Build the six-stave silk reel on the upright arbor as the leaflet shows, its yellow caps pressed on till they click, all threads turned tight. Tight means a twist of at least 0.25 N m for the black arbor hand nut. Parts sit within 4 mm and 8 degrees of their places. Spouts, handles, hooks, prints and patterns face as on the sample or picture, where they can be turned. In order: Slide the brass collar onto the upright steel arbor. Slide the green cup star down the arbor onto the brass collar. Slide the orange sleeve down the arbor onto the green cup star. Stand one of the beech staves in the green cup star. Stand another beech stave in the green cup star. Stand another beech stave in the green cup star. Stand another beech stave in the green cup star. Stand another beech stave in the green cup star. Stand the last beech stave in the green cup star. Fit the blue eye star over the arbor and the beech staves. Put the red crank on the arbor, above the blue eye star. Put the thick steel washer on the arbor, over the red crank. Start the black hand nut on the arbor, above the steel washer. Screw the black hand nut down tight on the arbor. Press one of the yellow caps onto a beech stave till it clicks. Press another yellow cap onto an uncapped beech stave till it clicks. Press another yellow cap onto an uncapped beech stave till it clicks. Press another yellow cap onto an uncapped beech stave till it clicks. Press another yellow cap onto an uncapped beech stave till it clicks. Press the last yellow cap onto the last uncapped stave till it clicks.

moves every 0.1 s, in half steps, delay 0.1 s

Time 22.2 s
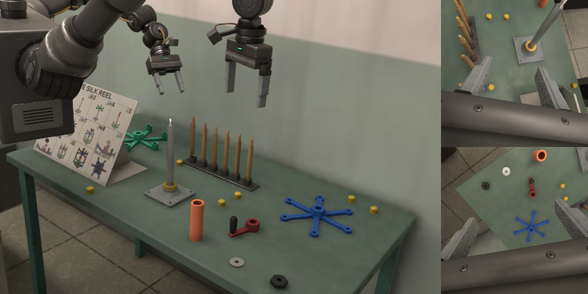C523 R517579511499600500445500584110e466504470 L467616632533573440413500452063e386541694

hold
hold
R506502506
hold
R494498498 L496498498
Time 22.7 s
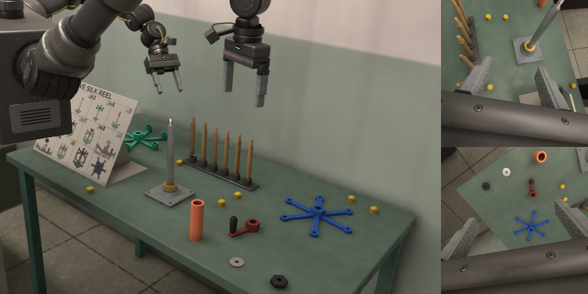C523 R517579510500600500445500584110e466504470 L467615632533573440413500451063e385541694

R496508496e500510498 L498508498e500510500
R500528498e500528498 L500526498e500526500
R502546500e500544500 L502546500e500544500
R502552502e500550500 L502554502e500552500
R500548502e500548500 L500550502e500550500
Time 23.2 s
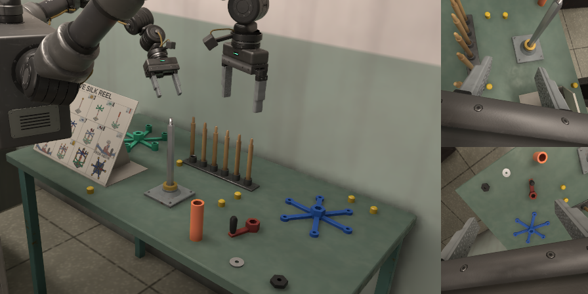C523 R516584509500600500445500584110e467508470 L466619631534573440413500451063e385546693

R498538500e498542502 L498536500e498540500
R498522500 L498520498
hold
L500500500
hold
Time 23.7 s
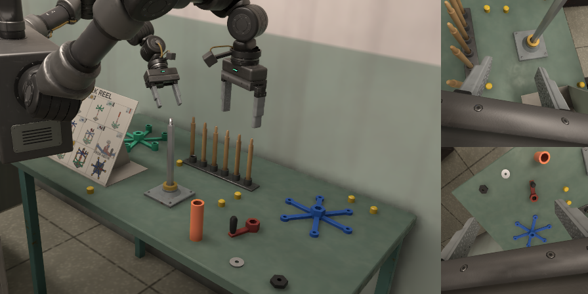C523 R516591509500600500445500584110e466516470 L466627631534573440413500451063e385554693

hold
hold
L493512524500494500497
L484526549498486500500
L474542577496478498500
R498498502 L468550591496474496500
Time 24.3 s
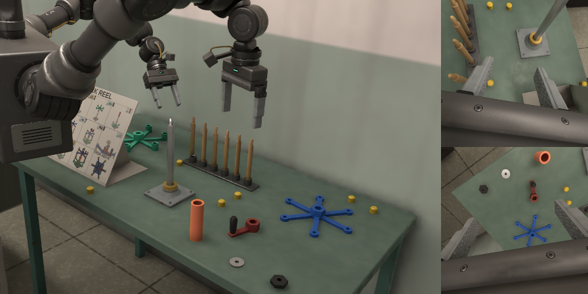C523 R516591509500600500445500584110e466516470 L465630635536573441415500448060e382555696

L461556598496472496500
L455558598496470498500
L452558596498470498500e412558538
L448558596498470498500
L442560591498470498500
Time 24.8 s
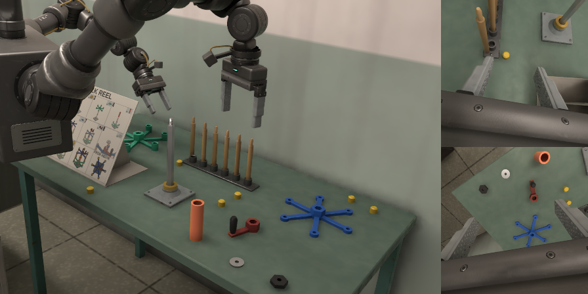C523 R516591509500600500445500584110e466516470 L456642658551570449429500430060e364567706

L440558589496470496500
L434560585496470496500e399560515
L430558581498470496500
L422560577498468496500
L419558570498470496500
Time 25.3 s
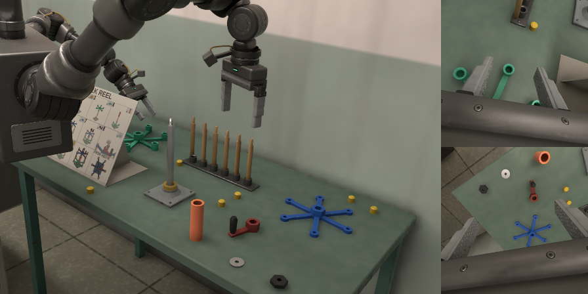C523 R516591509500600500445500584110e466516470 L441657679564567462449500414060e340581711

L417558566498470496500
L423556559498472496500
L450554540498478498500
L481548523500486498500
L502530508
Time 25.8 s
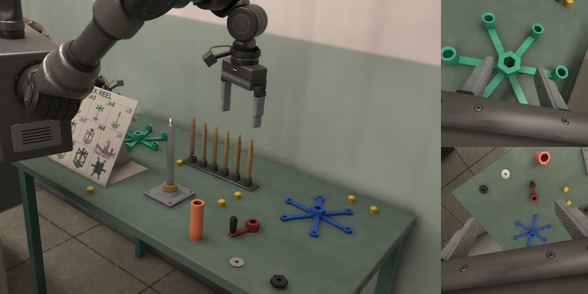C523 R516591509500600500445500584110e466516470 L423671694573564477470500405060e320589709

L504514502500498500500
hold
hold
hold
hold
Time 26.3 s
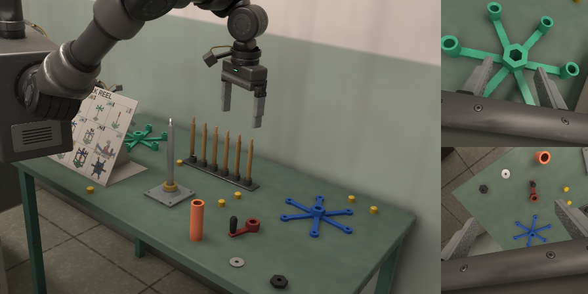C523 R516591509500600500445500584110e466516470 L423675695574564479473500404060e322591709

hold
L502498498
hold
hold
hold
